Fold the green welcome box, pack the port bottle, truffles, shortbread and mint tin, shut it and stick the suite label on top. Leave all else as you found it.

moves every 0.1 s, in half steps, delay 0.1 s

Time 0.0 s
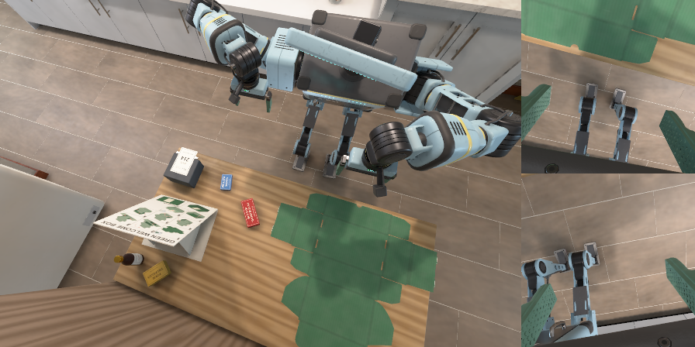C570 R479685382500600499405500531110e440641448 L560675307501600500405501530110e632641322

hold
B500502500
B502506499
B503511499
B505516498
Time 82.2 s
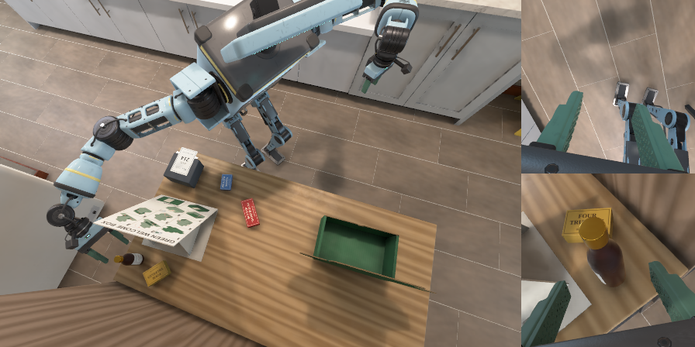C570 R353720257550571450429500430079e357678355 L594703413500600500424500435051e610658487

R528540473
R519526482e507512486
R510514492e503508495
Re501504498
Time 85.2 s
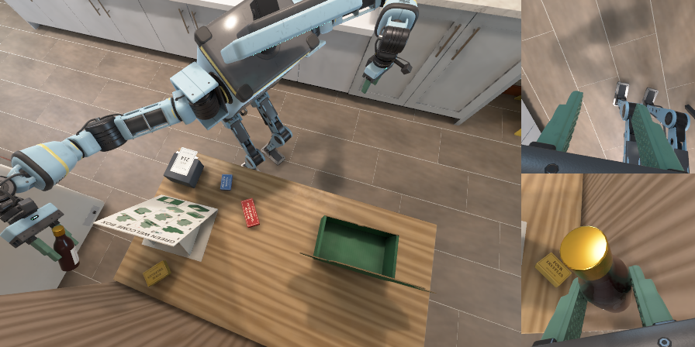C570 R357660257555554436490429431042e358667350 L594703413500600500424500435051e610658487

R610450526462480518500e486532539
R616468524467482517500e491530532
R619478524472486517500e493524524
R620486522474488517500e496522517
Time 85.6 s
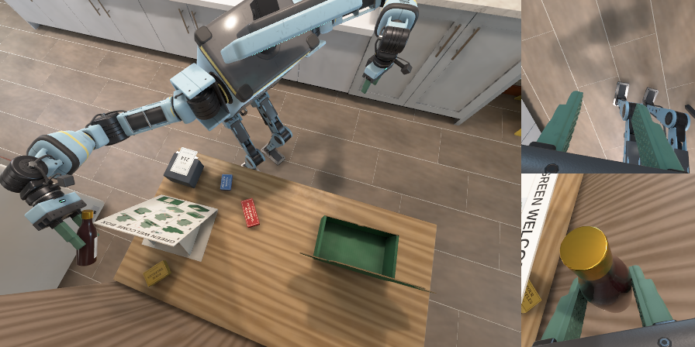C570 R381650262557544430509413452042e355674358 L594703413500600500424500435051e610658487

R621494521474488517500
R621502521477488516500
R621506521478490514500
R620512518480492516500e503496488 Le500500500
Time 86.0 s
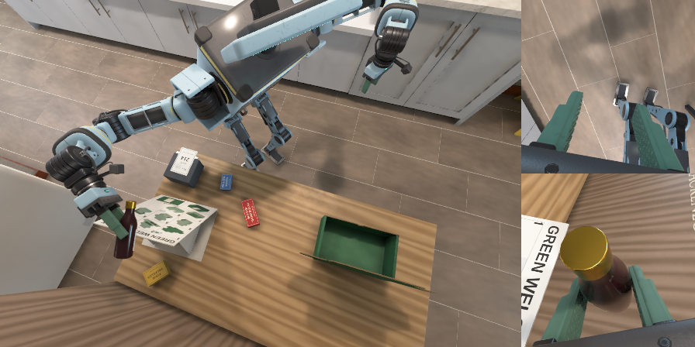C570 R407649266557539427525408470042e355676361 L594703413500600500424500435051e610658487

R621514516482492517500e506494473
R621516516483492515500
R620520515483492515500
R617522516484492516500
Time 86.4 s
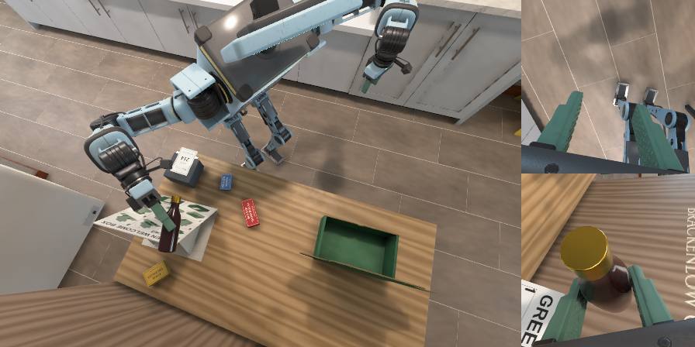C570 R430652268556536425536408483042e356674357 L594703412500600500424500435051e610658487

R620522515484492516500e530482426
R619524512484492516500e542490412
R618526511486492517500
R616528513486492517500
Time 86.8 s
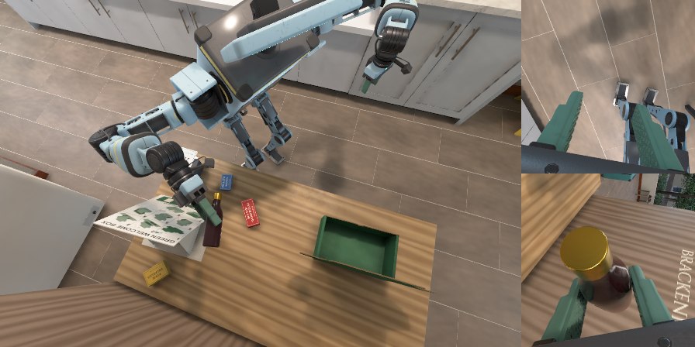C570 R460658271556535424550414497042e362670341 L594703413500600500424500435051e610658487

R618530511486492517500
R617532508488492518500
R615532507487492520500
R615534507487492520500
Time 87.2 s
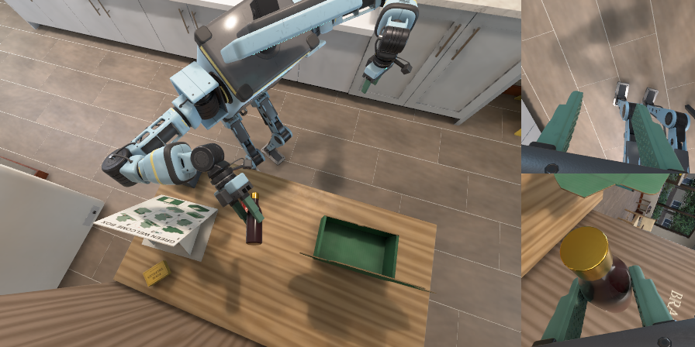C570 R483664272555535424560421507042e379668319 L594703413500600500424500435051e610658487

R616534506487492520500e614510430
R615536505488490521500e614506444
R614536502488490521500e618508456
R615538500487490523500e619510466
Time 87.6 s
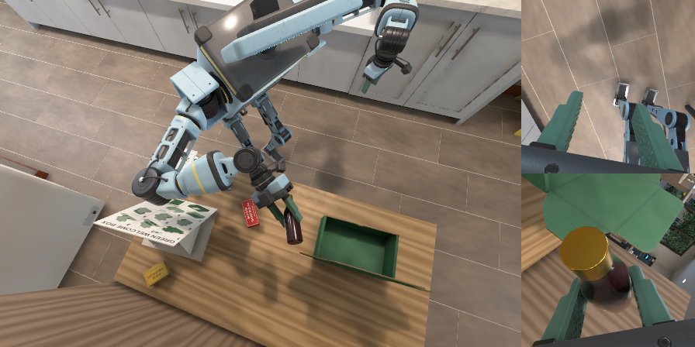C570 R511673273554538425573434519042e405670303 L594703413500600500424500435051e610658487

R614540499488488526500e614506477
R613542496488488526500e610502487
R613542493489486527500
R612544488487484530500
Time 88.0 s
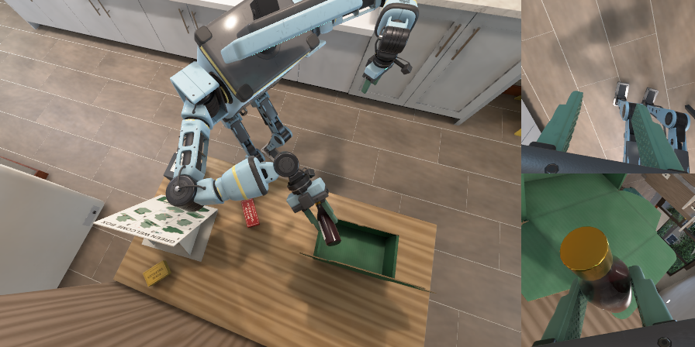C570 R537682272553542426582452531042e430672297 L594703413500600500424500435051e610658487

R609546484488480533500
R608550478487476537500e597492517
R604550471486474539500e595488523
R592550463486468543500
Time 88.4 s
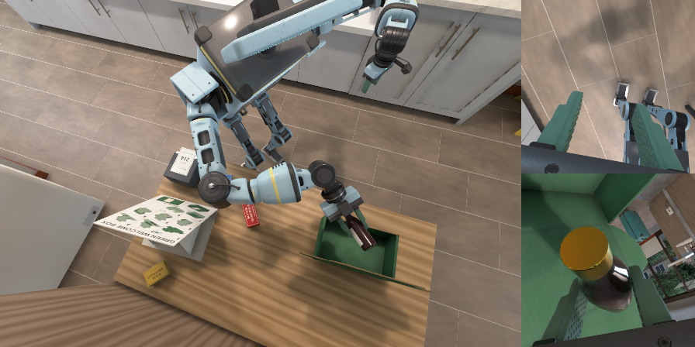C570 R561693268552550430585478548042e454671299 L594703412500600500424500435051e610658487

R580550455485462548500
R557544451484458545500
R531538451484454542500e540488519
R511536452481452540500
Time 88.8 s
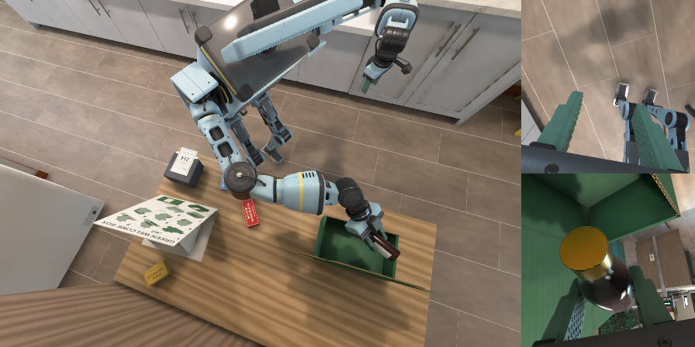C570 R577704258551561439569512571042e472670305 L594703413500600500424500435051e610658487

R497538457478450536500
R492538468482458527500
R493516481491478511500
R496502495
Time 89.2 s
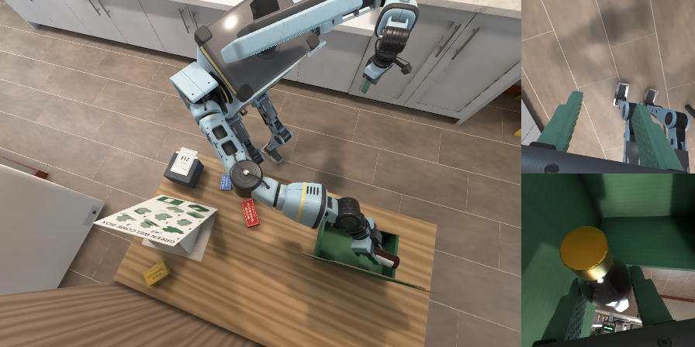C570 R577711251554566448540535585042e475671307 L594703412500600500424500435051e610658487

hold
R498498499500500500500
R498498499
hold
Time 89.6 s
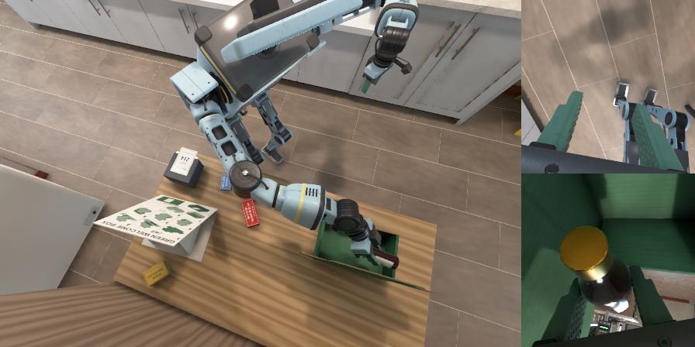C570 R577712250555566449537536586042e475671307 L594703413500600500424500435051e610658487

R499512497
R497538491
R494562487
R494568487
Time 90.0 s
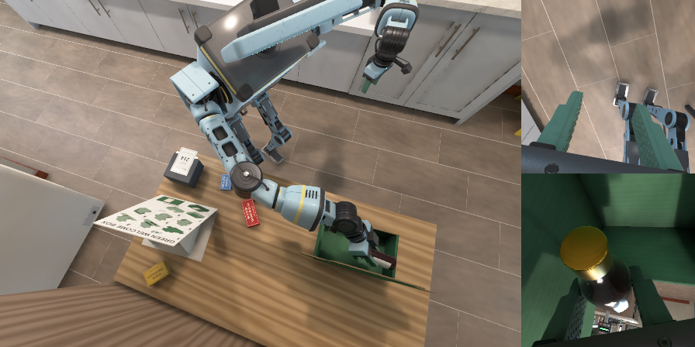C570 R576716250555566449537536586042e475673307 L594703413500600500424500435051e610658487

R498568492
R498566496
R498556499
R500536500
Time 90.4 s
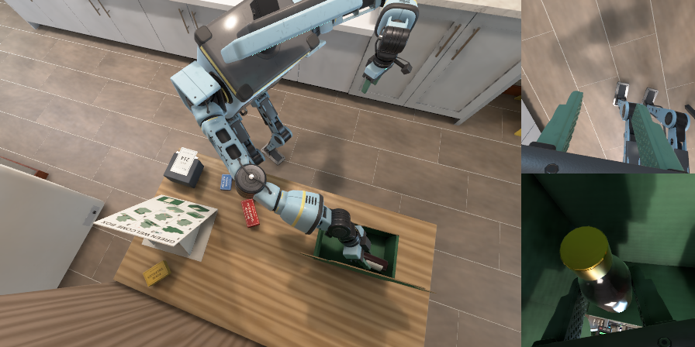C570 R576732247555566449537536586042e477682308 L594703413500600500424500435051e610658487

R500520500
R498516499
R500514500500500500514
hold
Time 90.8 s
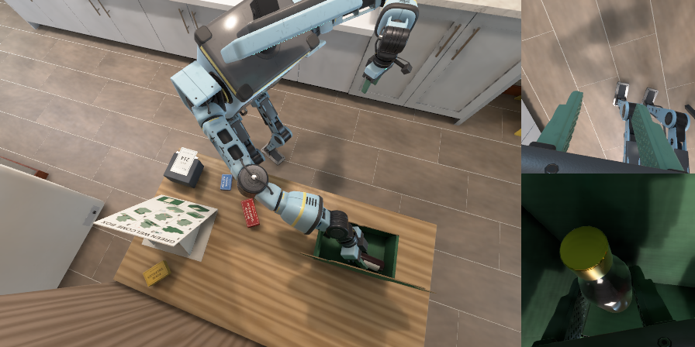C570 R576738247555566449537536586042e478685310 L594703413500600500424500435051e610658487

hold
hold
hold
hold
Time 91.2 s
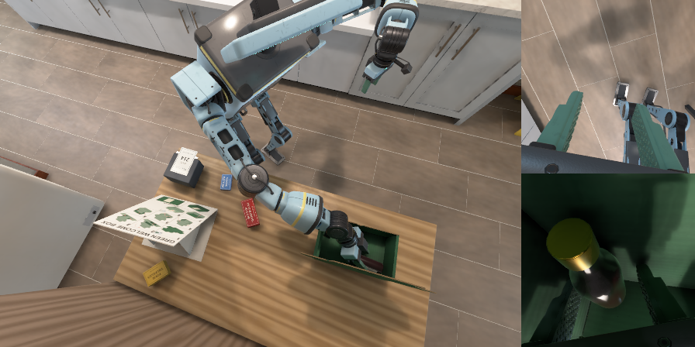C570 R576738247555566449537536586056e478685310 L594703413500600500424500435051e610658487

R502452508
R504404515499500502503
R502386516497496505503
R496404521494490513508
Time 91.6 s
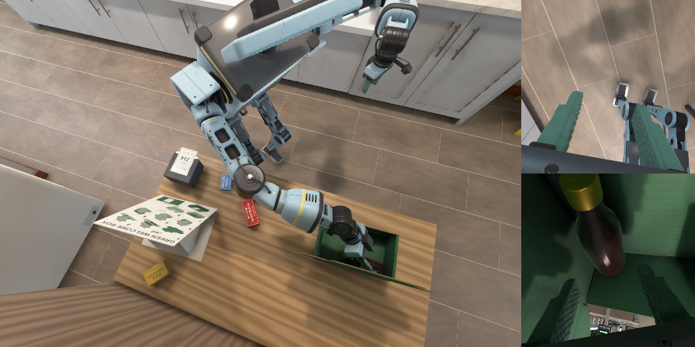C570 R576724250555566448536537586059e476680308 L594703413500600500424500435051e610658487

R473430523487478530500e476440486
R447456529482464545507e462440482
R416472535481458550500
R397480542485456548506
